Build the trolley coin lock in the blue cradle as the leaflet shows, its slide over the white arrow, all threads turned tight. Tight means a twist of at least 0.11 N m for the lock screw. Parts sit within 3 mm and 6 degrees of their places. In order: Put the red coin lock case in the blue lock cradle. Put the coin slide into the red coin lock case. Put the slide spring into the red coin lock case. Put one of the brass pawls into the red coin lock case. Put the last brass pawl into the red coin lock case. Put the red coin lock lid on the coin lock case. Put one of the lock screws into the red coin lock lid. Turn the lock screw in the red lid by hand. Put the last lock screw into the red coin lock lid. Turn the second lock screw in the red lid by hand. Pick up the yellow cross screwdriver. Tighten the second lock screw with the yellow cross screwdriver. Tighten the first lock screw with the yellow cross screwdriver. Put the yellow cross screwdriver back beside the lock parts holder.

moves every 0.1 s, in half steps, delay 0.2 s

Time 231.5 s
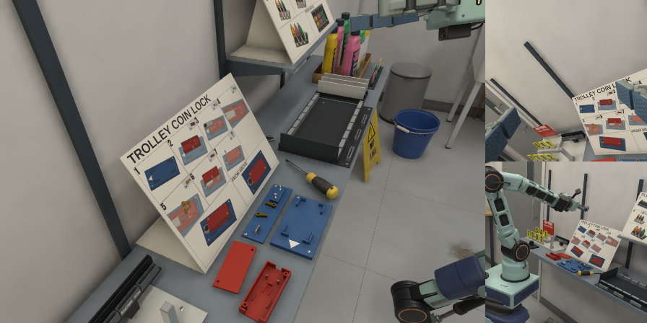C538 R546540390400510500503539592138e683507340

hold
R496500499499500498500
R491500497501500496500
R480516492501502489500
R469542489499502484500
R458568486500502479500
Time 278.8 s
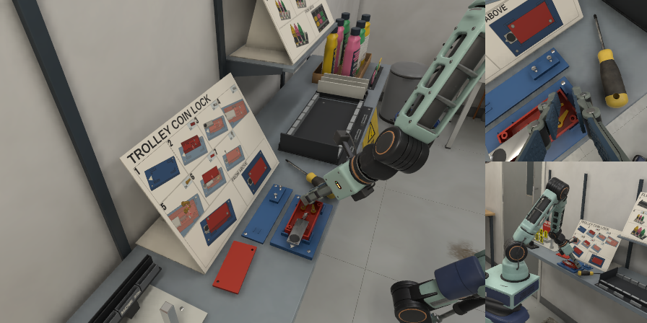C538 R538644396462580546577500564022e612517385

R499482498497500499540
R498468492500500500540
R496464482500500500540
R493472473500500500540
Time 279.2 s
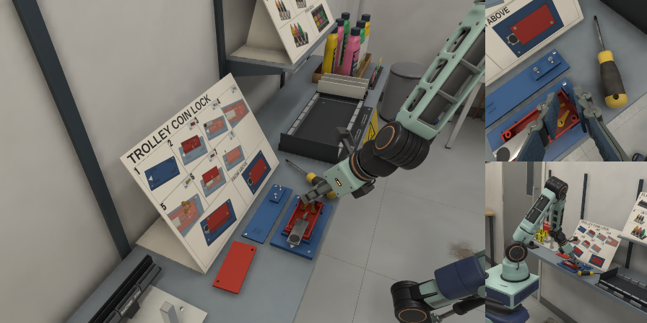C538 R538640396462581545577500564035e615514382

R493482471500500500537
R496492480
hold
hold
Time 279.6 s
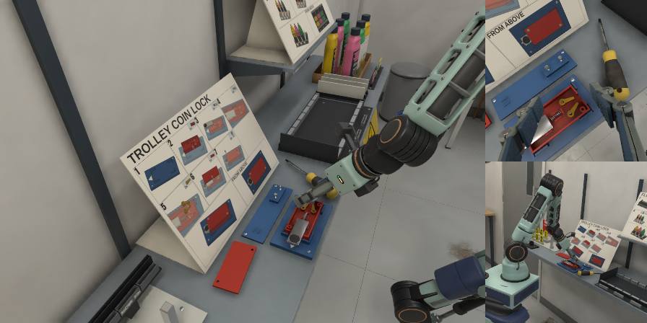C538 R536636390462581545577500564085e616512378

hold
R495492497
R487484492499498498509
R473486481499496498500
R457496472499494496526e473516513
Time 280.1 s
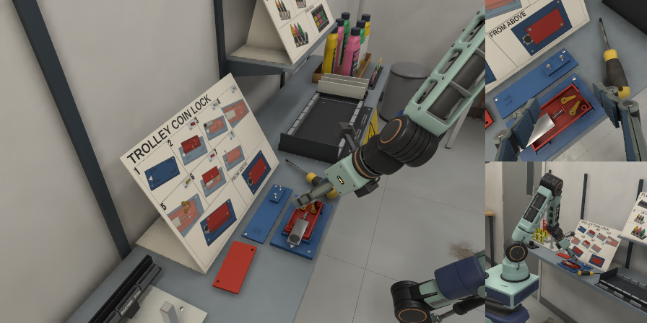C538 R536635390462581545576500564085e617512377

R439506461498488494500e459528524
R428514452495480491535
R426518446493474492500
R427520442493472492500
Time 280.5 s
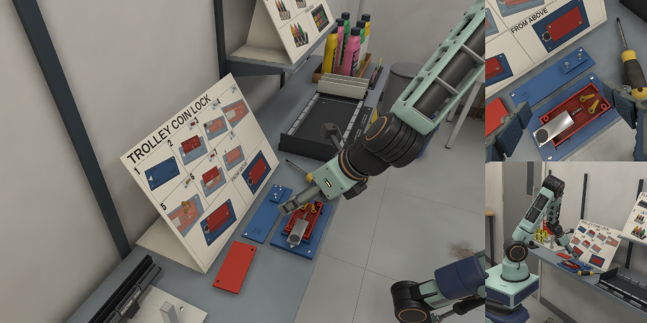C538 R525634382462583541571498570113e608517381

R428522439494472494500
R429524435494472494500
R431520436494472494500
R432518438492472496500
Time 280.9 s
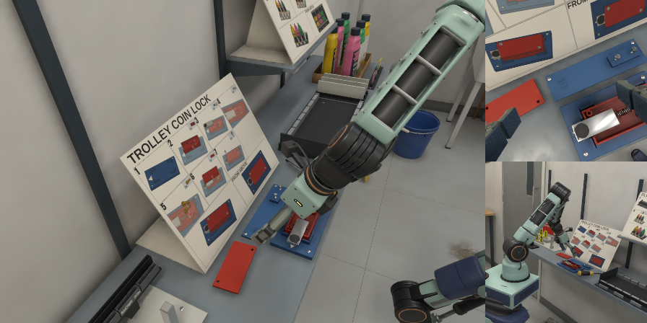C538 R509639369461588529555497583138e596527384

R437518449493476498500
R450518463496482499500e464544507
R467520477498488501500
R482522491498494501500
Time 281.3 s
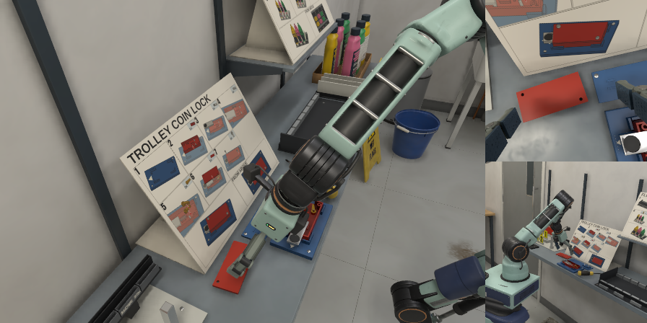C538 R495643357461590518539499592138e586538385

R491514497
hold
hold
hold
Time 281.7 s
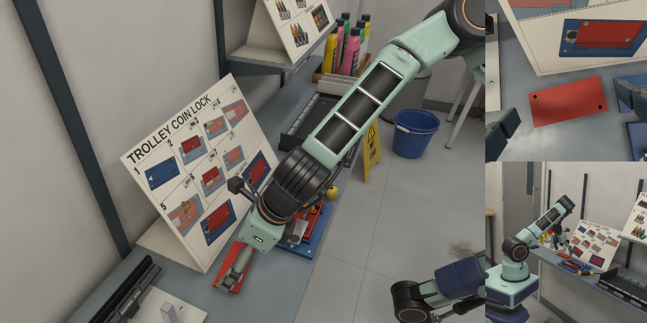C538 R491647355461591515535500594138e584541385

R500506500
R498514501
R497518499
R496516501
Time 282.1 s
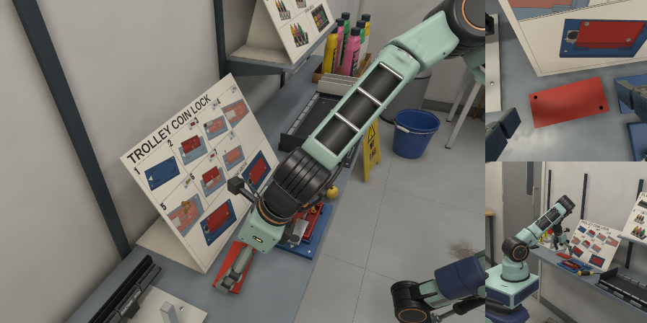C538 R491648355460591515535500594138e584542385

R496516501
R496514501
R498508501
hold
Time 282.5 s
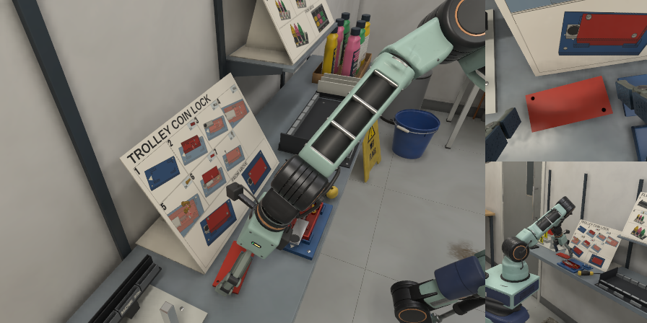C538 R490652355460591515535500594138e582544385

hold
R500500500500500500460
R500500500500500500460
R500500500500500500460
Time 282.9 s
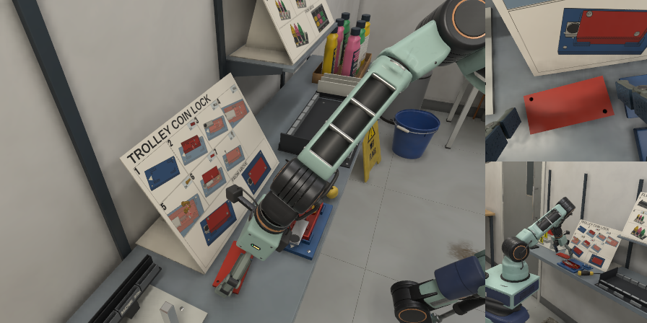C538 R490652355460591515535500594138e582544385

R500500500500500500460
R500500500500500500460
R500502500500500500490
R500498500500500500490
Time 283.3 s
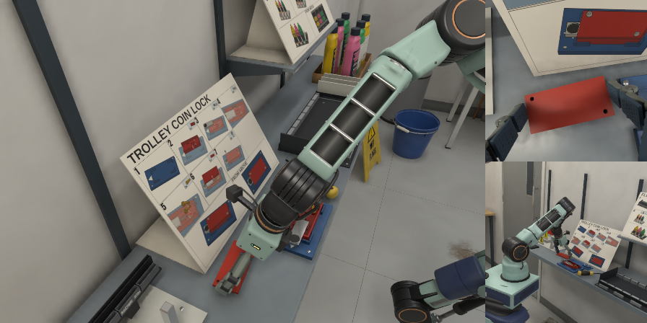C538 R490652355460591515535500594119e582544385

R503484501500500500490
R508468506
R525460519
R543460537
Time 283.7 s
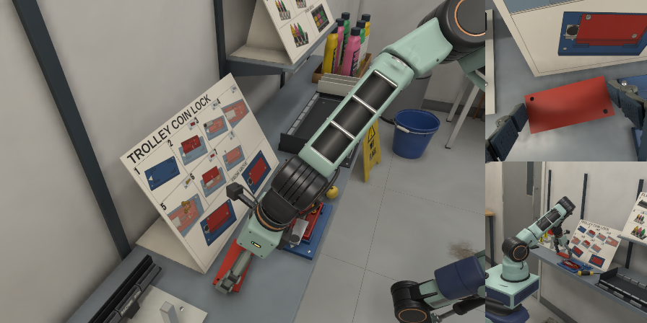C538 R491649355460591515535500594119e584541385

R558462551
R570464560500502500500
R577474564499504498500e574454529
R582486566499508498500e572458523
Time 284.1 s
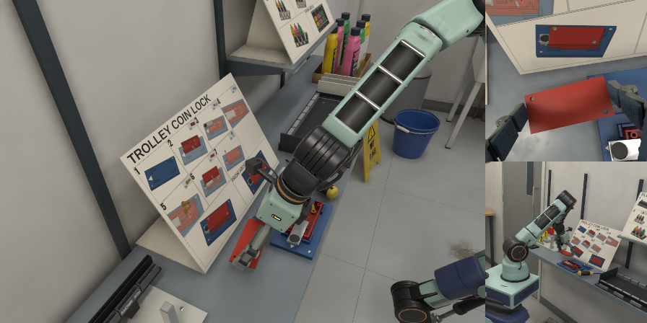C538 R503640366459590515535500594119e597530390

R585496563499510498500e569460512
R585500555501512497500e565462500
R576506547501510497500
R560512535499508498500
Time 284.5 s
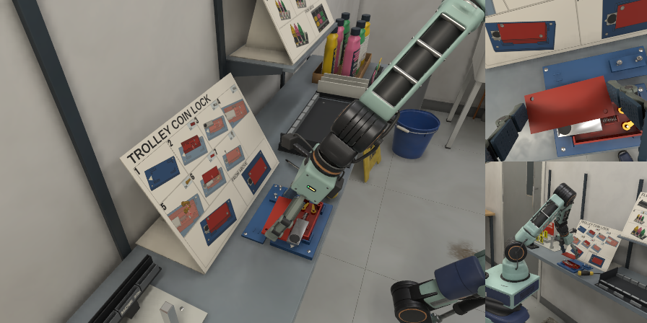C538 R521638379461590518542500591119e613521393

R539518523
R521520512
R508514504
R500506500
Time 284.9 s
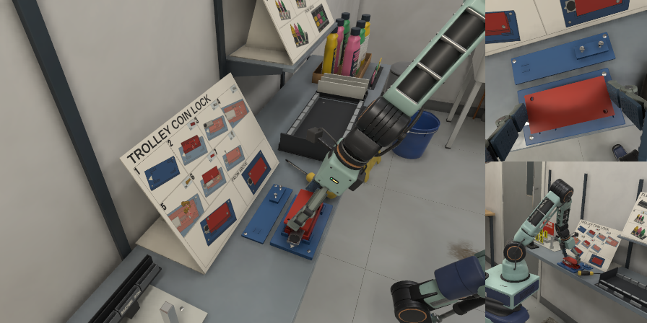C538 R531642385462591519545500589119e618518392

hold
hold
R500502500
R502508499
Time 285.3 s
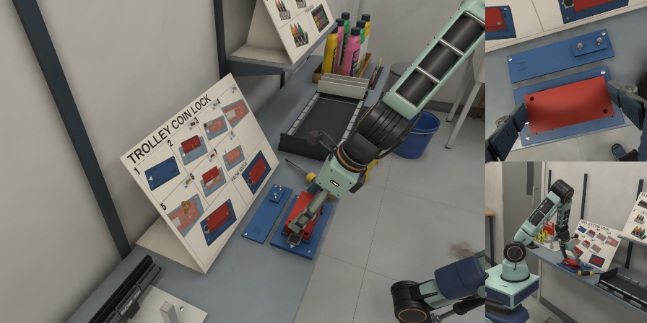C538 R531643385462591519545500589119e618519393

R502510499
R499510498
R499510498
R500508500
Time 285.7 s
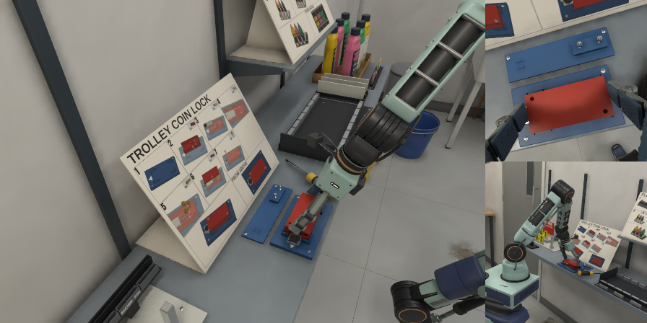C538 R531645384462591519545500589119e616519393

hold
R500502500
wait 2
R500500500500500500510
hold
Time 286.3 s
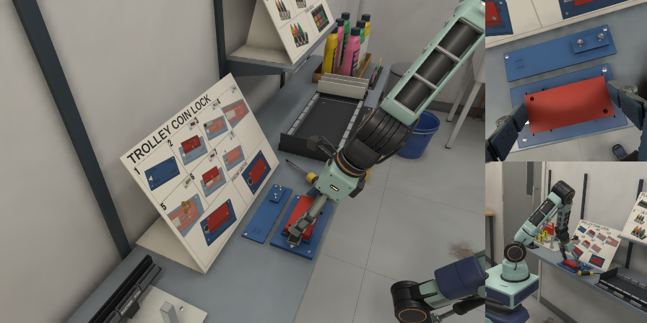C538 R531646384462591519545500589119e616520393

hold
hold
hold
R500488500501496497500
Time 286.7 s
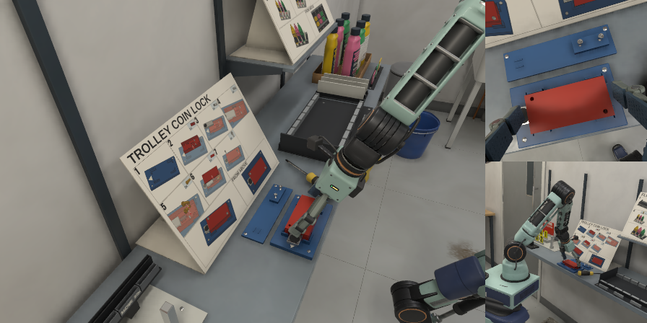C538 R531646384462591519545500590129e616520393

R498476501502490493483
R492470507503482489500
R484472516503476482460
R476478522502472480460
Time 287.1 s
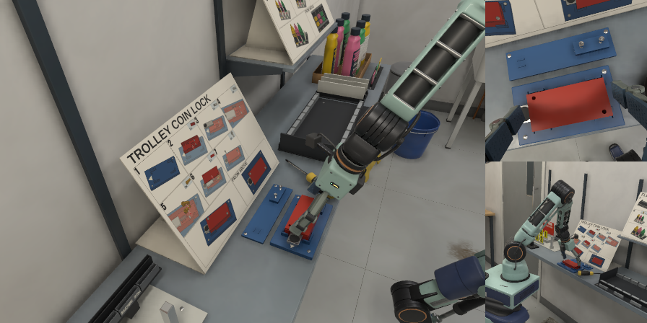C538 R530642385464592518540498592125e618520394

R471484528502470480460
R471490533500468481460
R471494534500468479460
R474496536500470481460
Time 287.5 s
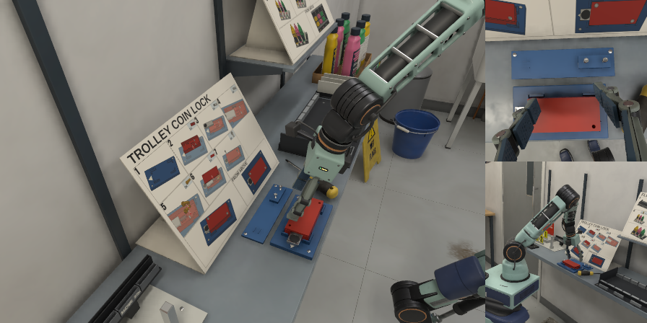C538 R525637390475596512518492598071e616528404

R474498536498468482469
R477502539496468482500
R479510538497468484500
R483516533498470486500
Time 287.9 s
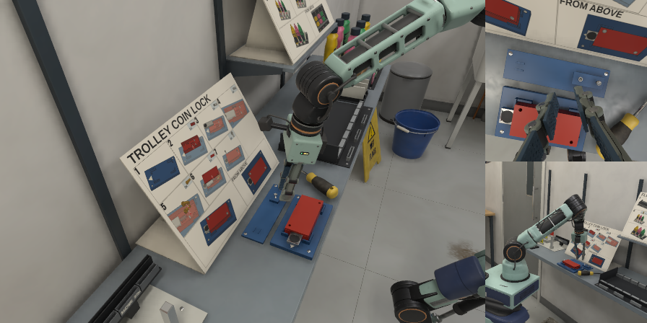C538 R519637398487599506493493600018e609540411

R488522523496474487500
R494522513497480490500
R496520506498480494500
R499510503501456497500
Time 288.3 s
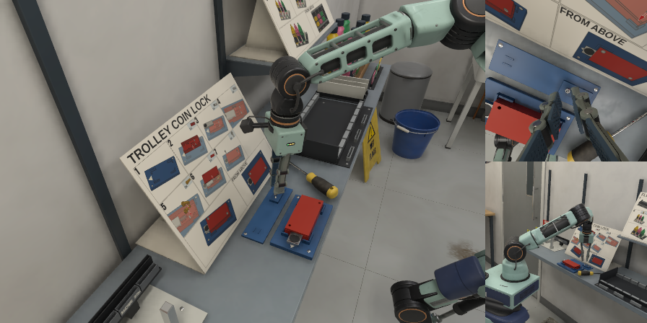C538 R516641404498600500472499596018e602549413

R500502500502426499500
R500498500502412499500
R500500500500416500500
R498500501500448500500
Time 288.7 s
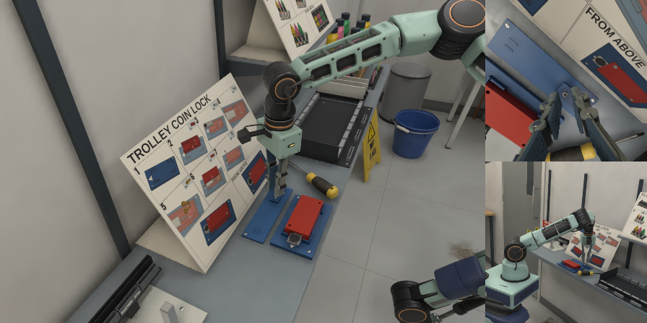C538 R516642404500600500436500576018e601553415

R500500500500482500500
R499500498
hold
hold
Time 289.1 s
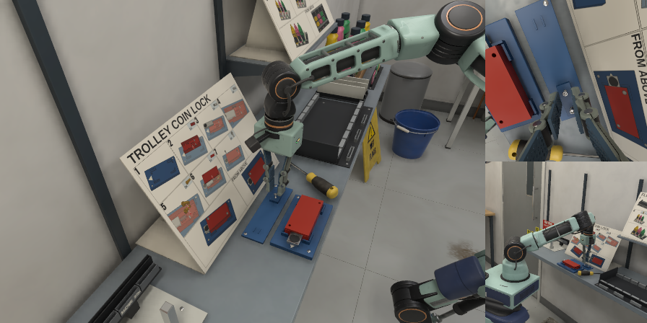C538 R516642404500600500415500552018e602555416

R500504500
R502508499
R501512497
R500512500e497512505
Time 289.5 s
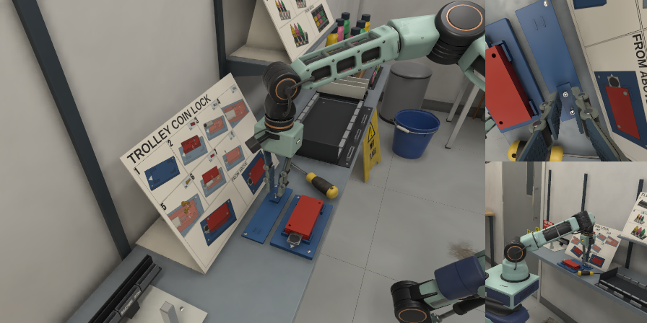C538 R516643404500600500415500552018e602555416

R500510500
R500510500
hold
hold
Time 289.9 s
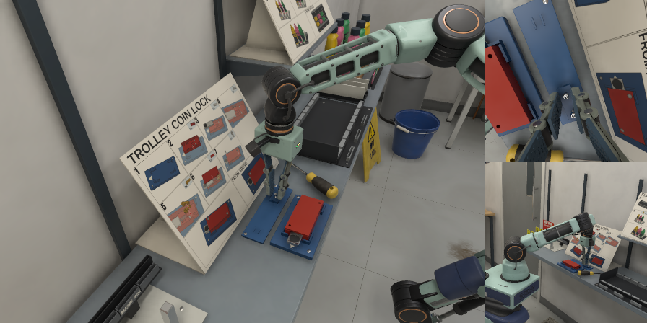C538 R516646404500600500415500553018e601557417

R500500500500500500482
hold
hold
hold
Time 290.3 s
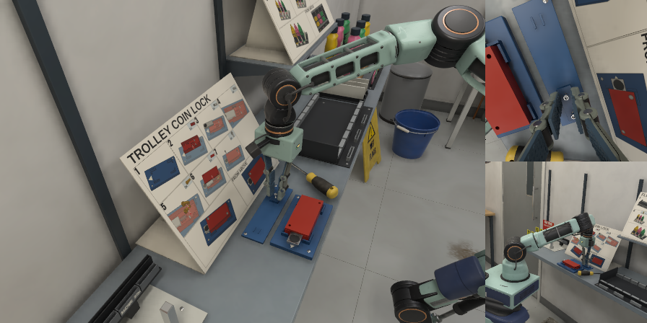C538 R516646404500600500415500553009e601557417

hold
hold
R500498500
R500488500
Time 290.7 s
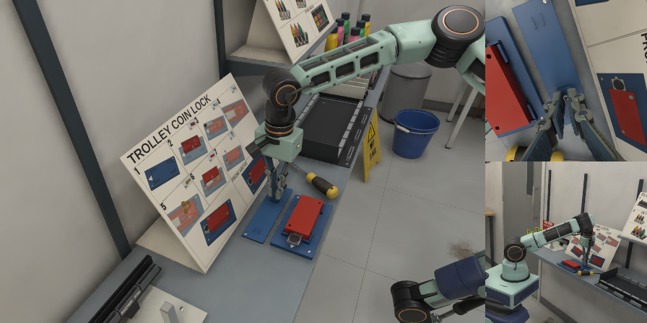C538 R516646404500600500415500553008e601557417

R499476498500498500500
R500468494500490500500
R501466485500482500500
R504466467502476499500
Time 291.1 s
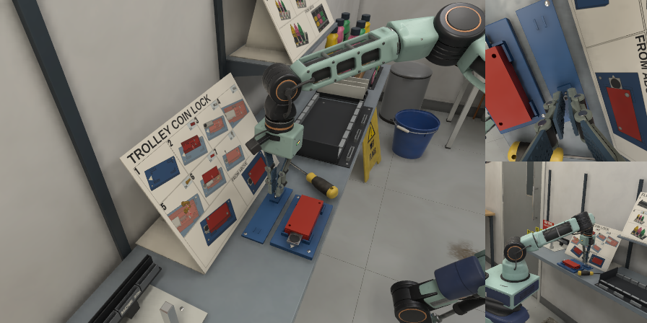C538 R516641403500600500413500550008e602555416

R507466449502470499500
R510474438499468498500
R512484433497466499500
R516494432499466498500
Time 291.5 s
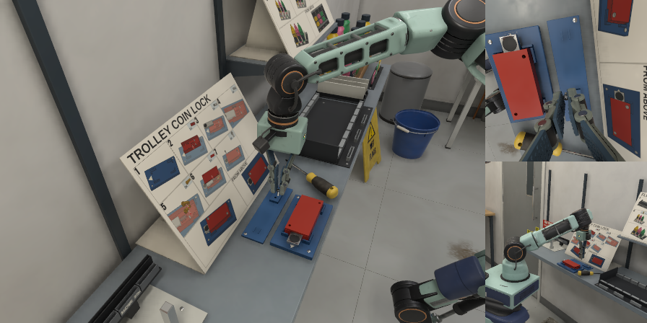C538 R517634393500600500405500530008e602551414

R515498434500466500500
R513504441500470500500
R510510453497476499500
R505514471497482499500
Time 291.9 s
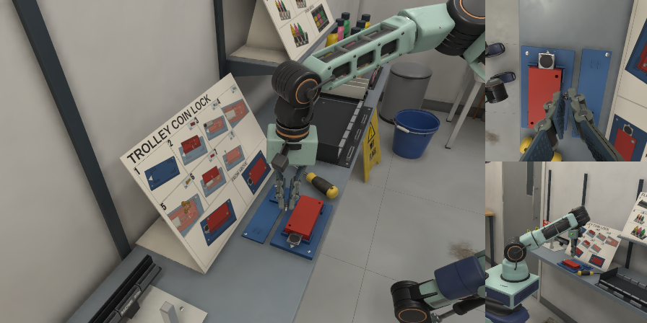C538 R521634379500600501400500505008e601549412

R502518487500488500500
R501512496500494500500
hold
hold
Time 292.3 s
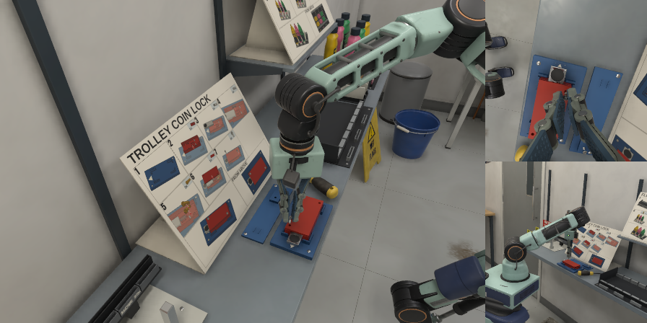C538 R521637375500600500400500495008e600550412

R501506502
R501514504
R501518502e499514509
R500514500
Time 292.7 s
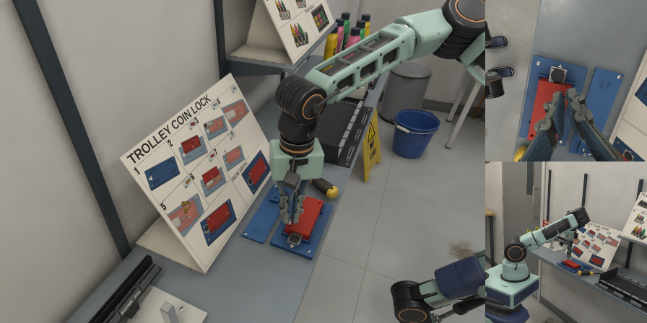C538 R521638375500600500400500495008e600551412

R500508500
hold
hold
hold
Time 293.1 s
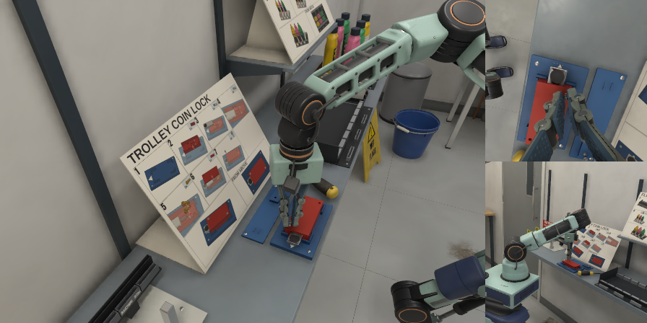C538 R521640375500600500400500495008e599552413

R500506500
R500510500500508500500
R500508500500546500500
R500502500500584500500
R500500500500602500500
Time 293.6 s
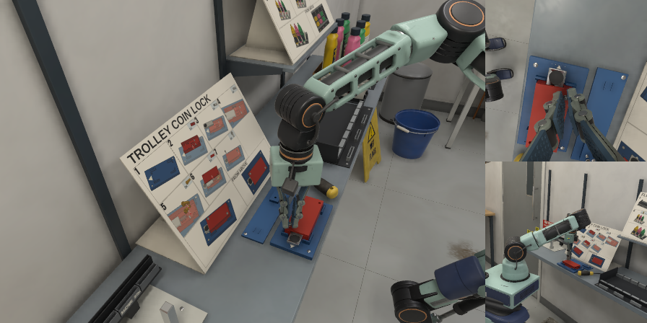C538 R521642375500600500401500510008e599552413

R500500500501604502500
R500500500501606502500
R500500500500606500500e500476479
R500500500500606500500
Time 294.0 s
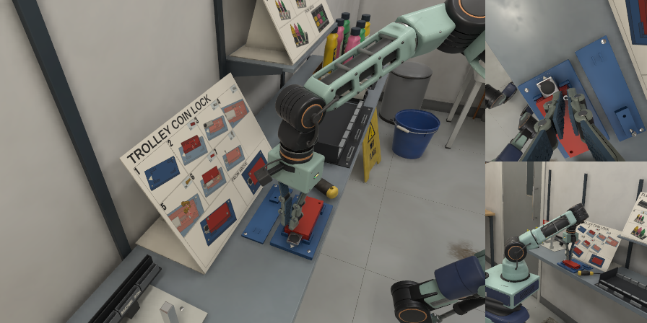C538 R521642375500600500437500578008e599545408

R500500500500604500500
R500500500500608500500
R500500500500606500500
R500500500500606500500
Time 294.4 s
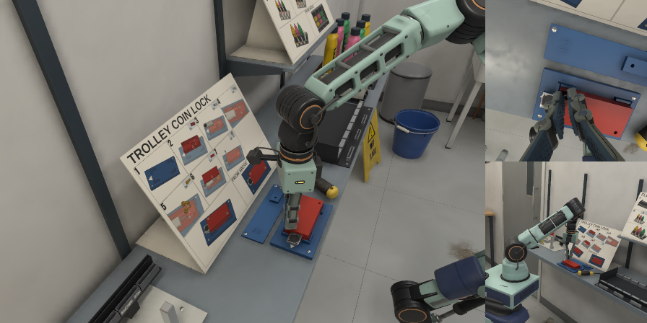C538 R521642375500600500513500599008e599539402

R498500501498606501500
R500500500498606501500
R500500500500606500500e498480473
R500500500500604500500
